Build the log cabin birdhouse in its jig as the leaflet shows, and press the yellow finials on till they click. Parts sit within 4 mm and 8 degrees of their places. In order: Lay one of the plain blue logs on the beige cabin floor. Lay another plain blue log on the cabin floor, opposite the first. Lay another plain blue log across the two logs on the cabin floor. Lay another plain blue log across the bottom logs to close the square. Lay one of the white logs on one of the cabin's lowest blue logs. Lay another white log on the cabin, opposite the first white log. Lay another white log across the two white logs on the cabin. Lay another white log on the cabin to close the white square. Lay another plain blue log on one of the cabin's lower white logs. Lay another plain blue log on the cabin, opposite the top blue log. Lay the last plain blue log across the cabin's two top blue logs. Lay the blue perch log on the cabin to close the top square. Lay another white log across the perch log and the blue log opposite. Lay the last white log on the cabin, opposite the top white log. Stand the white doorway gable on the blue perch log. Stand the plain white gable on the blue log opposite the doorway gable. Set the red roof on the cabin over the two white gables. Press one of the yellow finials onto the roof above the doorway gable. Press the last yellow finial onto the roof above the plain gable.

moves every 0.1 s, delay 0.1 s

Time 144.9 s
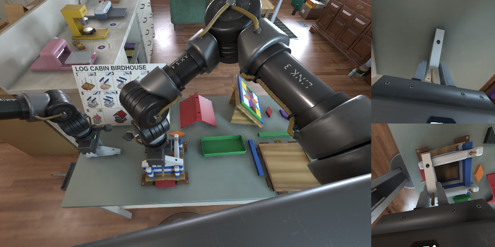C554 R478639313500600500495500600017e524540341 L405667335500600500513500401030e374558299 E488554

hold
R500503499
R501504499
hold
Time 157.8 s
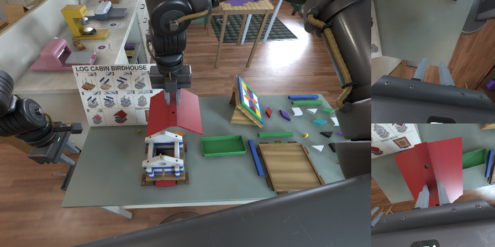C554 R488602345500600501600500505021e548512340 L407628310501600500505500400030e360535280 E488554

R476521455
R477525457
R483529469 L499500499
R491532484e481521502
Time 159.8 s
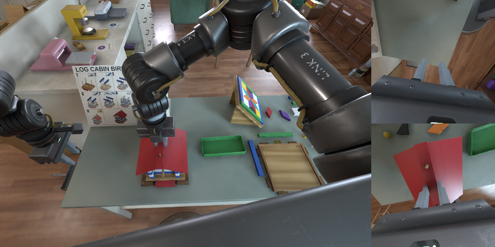C554 R478631325500600499600500504022e529533342 L407628310500600500505500400030e360535280 E488554

hold
hold
R500502500501500500513
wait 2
R500501500500500500500
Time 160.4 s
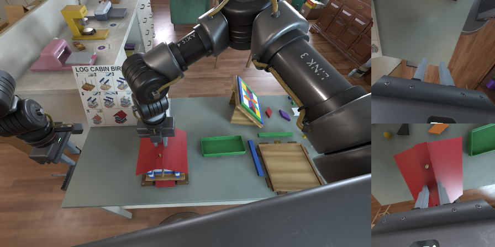C554 R478631325500600500600500505030e529533342 L407628310500600500505500400030e359535280 E488554

R502491500500500500497 L504503507
R505477501 L511510519
R517473504 L518517531500501500500
R536482508 L524523540
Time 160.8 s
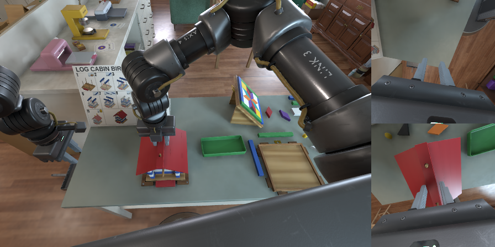C554 R479628325500600500600500505032e531530342 L409630313500600500505500400030e362536284 E488554

R552496511e547492510 L527525545500501500500
R557505512e553498511 L529526547
R556510511e551504509 L528525546501501500500
R554512510e552508507 L527525546501501500500
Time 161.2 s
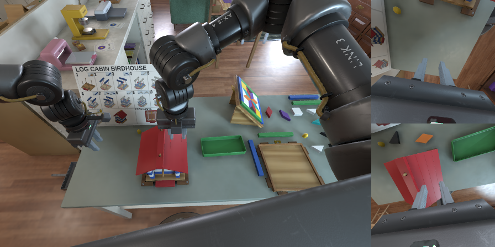C554 R493623329500600500600500504031e547526345 L417638327500600499504499400030e374543298 E488554

R554513510500501499500e551508504 L526525546501502500500
R555513511 L526526546
R556513512 L527526547
R556513512 L528526547501501500500
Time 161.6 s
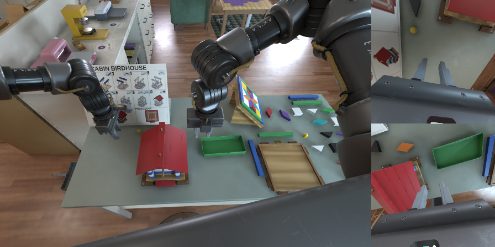C554 R518629334500600500600500504031e569529348 L428649348500600499502499400030e391550311 E488554

R555513510500501500500 L526523542
R554513510e556509487 L520519535
R553512510 L513513524
R553512511 L505506512
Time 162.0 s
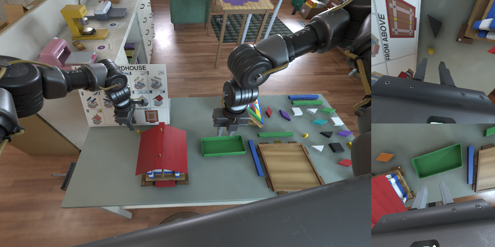C554 R537634338500600500600500503031e592534344 L437658363500600499501499400030e411560318 E488554

R554513510e555521476 L501501503
R555513511e554522472
R555512511e548516470
R555513512500501500500e543511469
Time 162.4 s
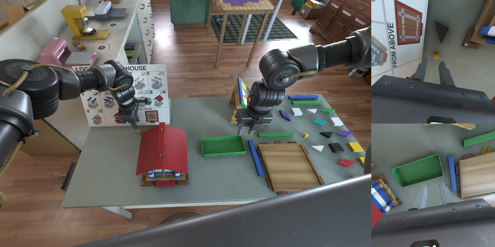C554 R561640343500600500600500503031e614541335 L440661368500600500501500400030e416562320 E488554

R554512511e539515468 L500499501500501500500
R554513511e536517468 L499500500
R555513511 L499500500500500500500
R555513512
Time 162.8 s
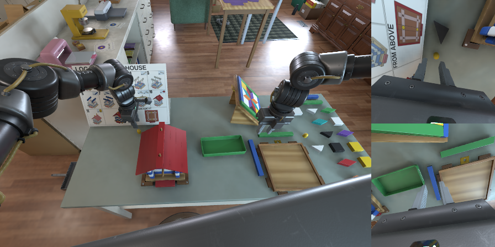C554 R583644348500600499600500502031e631547322 L440660368500600500500500400030e416561320 E488554

R555513511
R553512511
R554512511501501499500
R555513511
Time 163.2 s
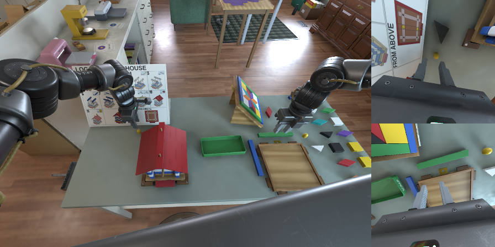C554 R603649352499600500600501502031e639551312 L440661368500600500500500400030e415561320 E488554

R555513511500501500500
R555513511
R554513512
R554513512
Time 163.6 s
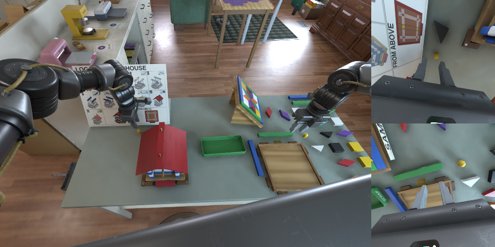C554 R627655357499600499600501501031e642554308 L440661368500600500500500400030e415561320 E488554

R550511511501501499500
R542509508e496511507
R528506506e496510506
hold
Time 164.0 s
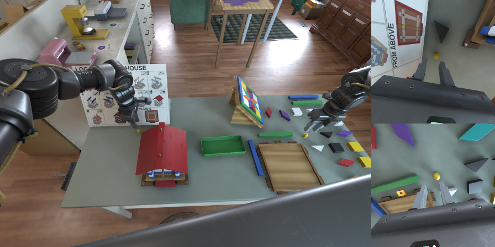C554 R646660361500600500600500500031e641557310 L440661368500600500500500400030e415561320 E488554

R503500501
hold
hold
hold
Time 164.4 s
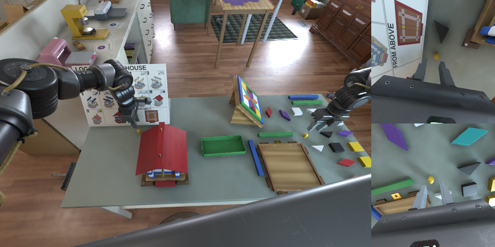C554 R651661363500600500600500500031e640558311 L440660368500600500500500400030e415561320 E488554

hold
L500500499
hold
L499500499
hold
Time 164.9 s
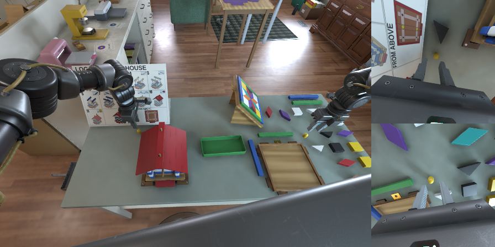C554 R651661363500600500600500500031e640558311 L440660368500600500500500400030e415561320 E488554

hold
hold
L501507496
L501515492
L501524493
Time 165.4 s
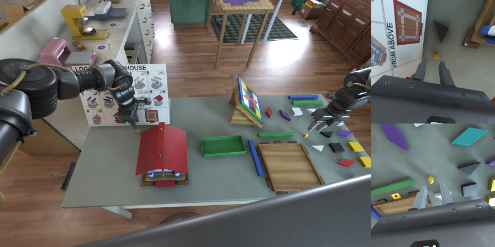C554 R651661363500600500600500500031e640558311 L439661368500600500500500400030e415562319 E488554

L500527497
L500526499
L501520500
L500512500
